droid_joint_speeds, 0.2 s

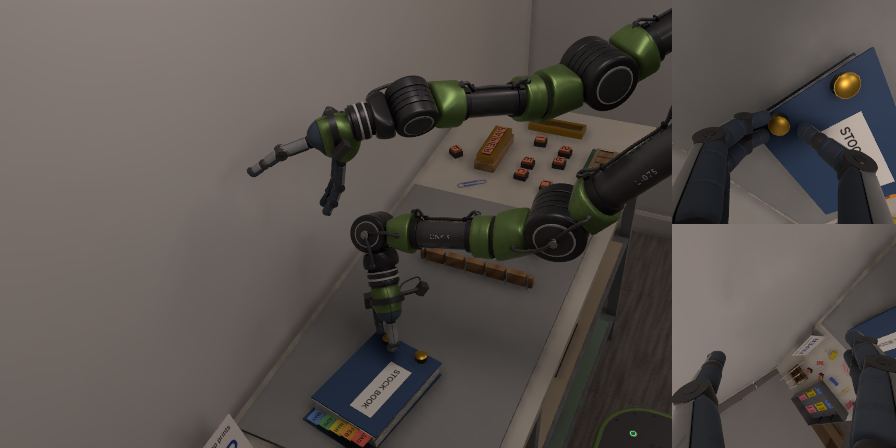R joints -48 65 38 -26 -21 -158, 717 422 481, 56 40 -73, -54 -49 -69, 126, tips 0 -75 145, 12 74 147, -12 74 146. L joints 6 33 48 -31 -101 -58, 613 330 69, 4 -4 -100, -62 78 -6, 30, tips 0 24 145, 12 -23 147, -12 -23 147. Torso joints 782. Base. Camera 97 1275 1243, 42 -65 -63, -88 -47 -10

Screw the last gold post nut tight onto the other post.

[0.00, -0.01, 0.01, 0.01, -0.01, -0.01, 0.00, 0.000, 0.000, 0.000, 0.000, 0.000, 0.000, 0.000, 0.000, 0.000, 0.15, 0.25, -0.42, 1.01, -0.50, 1.94, 0.76, 0.000, 0.000, 0.000, 0.000, -0.005, -0.002, 0.000, 0.000, 0.000, 0.000, 0.000, 0.000, 0.00]
